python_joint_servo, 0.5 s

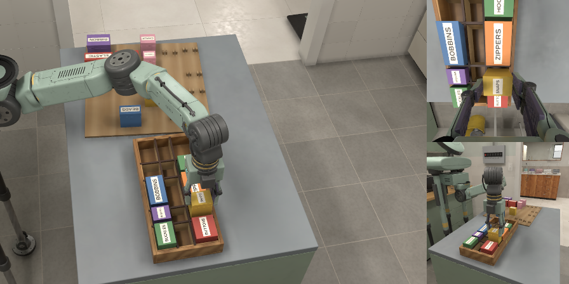R joints 5 108 82 64 -103 -105 18, 701 -383 994, 0 0 -100, 100 0 0, 53. Torso joints 608. Base. Camera 462 -1129 2136, 21 61 -76, 97 -23 8
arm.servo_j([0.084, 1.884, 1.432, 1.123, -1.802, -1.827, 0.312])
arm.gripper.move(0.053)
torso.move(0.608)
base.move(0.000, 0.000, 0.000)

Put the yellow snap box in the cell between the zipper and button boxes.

arm.servo_j([0.070, 1.858, 1.436, 1.156, -1.786, -1.806, 0.300])
arm.gripper.move(0.043)
